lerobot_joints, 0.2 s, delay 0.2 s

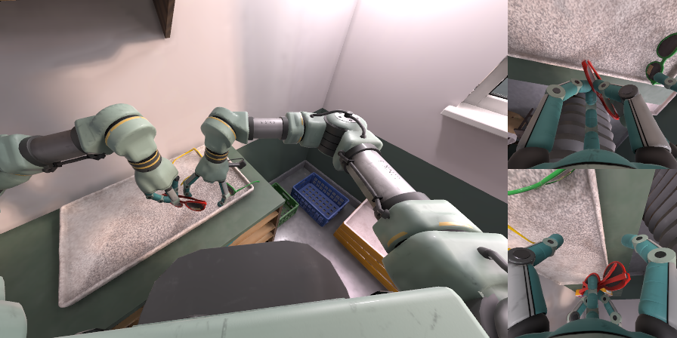R joints 83 9 -86 99 -117 89 74, 421 104 137, -11 33 -94, -97 18 17, 95, tips 0 -56 147, 48 28 147, -48 28 147. L joints 86 48 -81 129 -129 119 23, 388 196 170, -1 1 -100, 95 -30 -1, 3, tips 0 10 146, 8 -5 144, -6 -7 144. Torso joints 426. Base. Camera 109 -15 597, 65 -6 -76, -10 -99 0
{"right_j1.pos": 83.0, "right_j2.pos": 9.0, "right_j3.pos": -86.2, "right_j4.pos": 98.7, "right_j5.pos": -116.6, "right_j6.pos": 89.1, "right_j7.pos": 74.2, "right_grip.pos": 67, "right_thumb_x.pos": 0.0, "right_thumb_y.pos": -55.8, "right_thumb_z.pos": 146.9, "right_index_x.pos": 48.1, "right_index_y.pos": 28.1, "right_index_z.pos": 146.8, "right_middle_x.pos": -48.0, "right_middle_y.pos": 28.0, "right_middle_z.pos": 146.8, "left_j1.pos": 86.0, "left_j2.pos": 47.9, "left_j3.pos": -80.8, "left_j4.pos": 128.9, "left_j5.pos": -128.9, "left_j6.pos": 119.4, "left_j7.pos": 23.0, "left_grip.pos": 2, "left_thumb_x.pos": 0.0, "left_thumb_y.pos": 9.6, "left_thumb_z.pos": 146.3, "left_index_x.pos": 7.9, "left_index_y.pos": -5.1, "left_index_z.pos": 144.2, "left_middle_x.pos": -6.5, "left_middle_y.pos": -6.5, "left_middle_z.pos": 144.5, "t1.pos": 425.6, "forward.pos": 0.0, "left.pos": 0.0, "turn_left.pos": 0.0}

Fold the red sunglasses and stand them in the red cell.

{"right_j1.pos": 83.0, "right_j2.pos": 9.2, "right_j3.pos": -86.2, "right_j4.pos": 98.5, "right_j5.pos": -116.3, "right_j6.pos": 89.0, "right_j7.pos": 73.6, "right_grip.pos": 68, "right_thumb_x.pos": 0.0, "right_thumb_y.pos": -55.7, "right_thumb_z.pos": 146.9, "right_index_x.pos": 48.4, "right_index_y.pos": 28.3, "right_index_z.pos": 146.8, "right_middle_x.pos": -49.7, "right_middle_y.pos": 30.9, "right_middle_z.pos": 146.7, "left_j1.pos": 86.0, "left_j2.pos": 47.4, "left_j3.pos": -80.9, "left_j4.pos": 128.3, "left_j5.pos": -129.0, "left_j6.pos": 119.4, "left_j7.pos": 23.0, "left_grip.pos": 2, "left_thumb_x.pos": -1.0, "left_thumb_y.pos": -10.0, "left_thumb_z.pos": 134.5, "left_index_x.pos": 5.9, "left_index_y.pos": 7.3, "left_index_z.pos": 139.4, "left_middle_x.pos": -2.3, "left_middle_y.pos": 8.5, "left_middle_z.pos": 137.7, "t1.pos": 425.6, "forward.pos": -0.3, "left.pos": 0.9, "turn_left.pos": 0.1}
